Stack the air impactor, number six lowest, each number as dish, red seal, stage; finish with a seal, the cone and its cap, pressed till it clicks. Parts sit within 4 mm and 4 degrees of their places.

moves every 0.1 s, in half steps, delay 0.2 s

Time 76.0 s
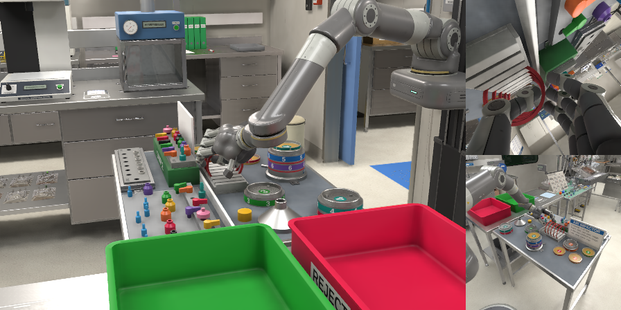C517 R483612603448547571421442480006t500484676i530513678m500513678r470511678e579517603

Rt500503499i500499499m500497499
Rt500506497i500498498m500495497r500498499
R500498500t500508496i500497498m500494497r500497498
R500490500
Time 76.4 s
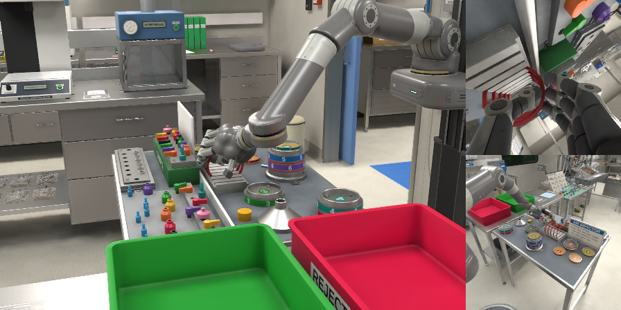C517 R483612603447547571421442480003t500486676i530509678m500512679r470508678e579517603

R500476500t500508497i500497499m500492497r500497499
R502456501
R506442502494500498500
R512438504482498496500t500506498m500491497
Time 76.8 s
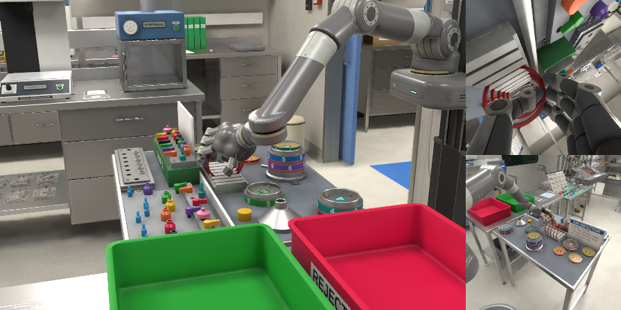C517 R483609603447547571421442479001t500488675i530506676m500512678r470505676e579515603

R520444510472496493500e506394563
R529454515466496491500e507394579
R533464516465496490500
R536472516465496490500
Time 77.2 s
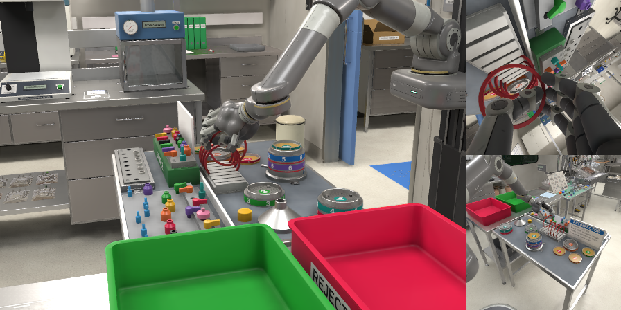C517 R486597603447556564420442485001t500489675i530505676m500513679r470504676e581497611

R539478518465496490500
R540484521465496490500
R540486524465496490500
R540490524463496492500
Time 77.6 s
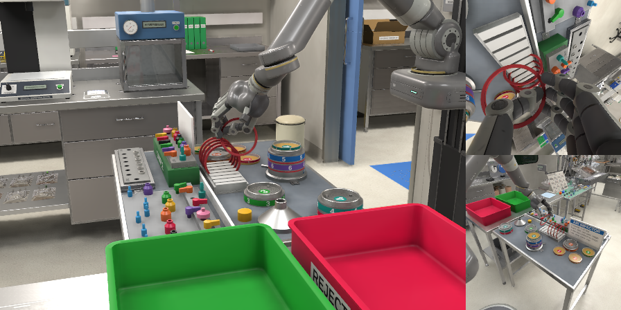C517 R493591606450574545416446496001t500489675i530505676m500513679r470504676e584478628

R541494525463496492500
R541496525465496490500
R540498527465496490500
R539500528465496490500
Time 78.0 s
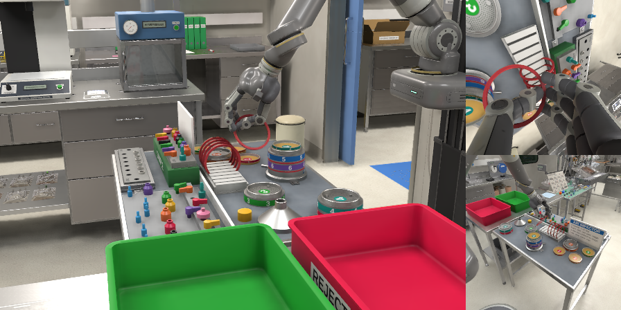C517 R503589611454586521413451507001t500489675i530505676m500513679r470503676e591465646

R539502528465494490500
R536506528465494490500
R536508528465496490500m500490496r500499500
R532508528466496491500e511508595
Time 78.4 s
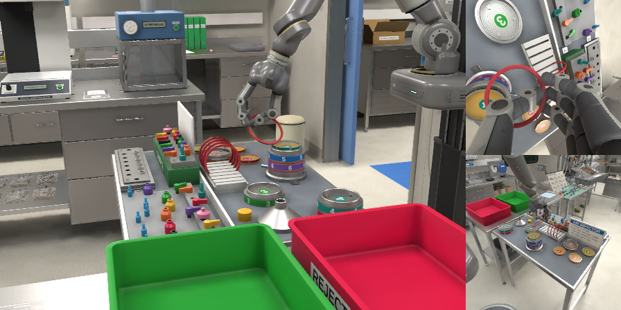C517 R512589616460591497409460515001t500489675i530505676m500513679r470503676e598458662

R529510525469496491500e506518599
R527514524471496492500e502532611
R526516525469494494500e502548624
R527518527468494492500e503562632
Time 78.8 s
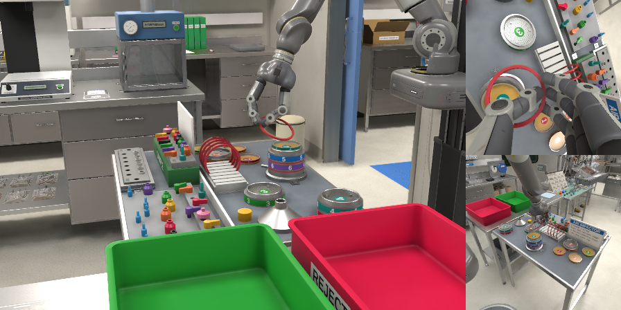C517 R520590621466590474407471521001t500489675i530505676m500513679r470503676e600459681

R526524525471496492500e504574628
R523528523475498493500
R514528514485498496500
R506522505493498499500
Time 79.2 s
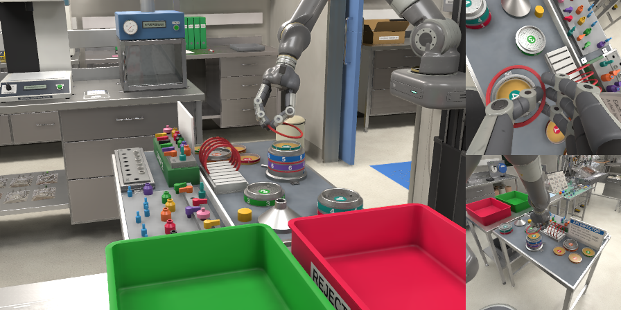C517 R526594626472584454405480523001t500489675i530505676m500513679r470503676e601470707

R503514500
R502504501498500499500
hold
hold
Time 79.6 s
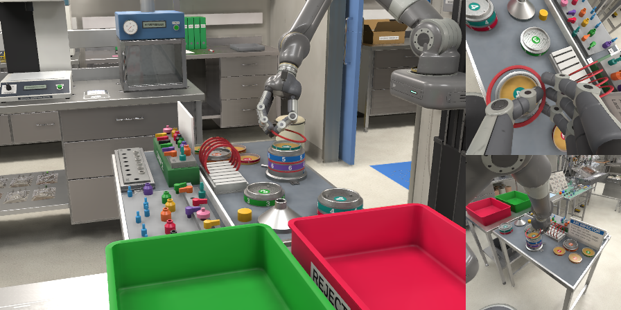C517 R528598628473581448404483523001t500489675i530505676m500513679r470503676e601478716

R498508493505500504500
R497516490507502508500
R499520492505502507500
R500518497
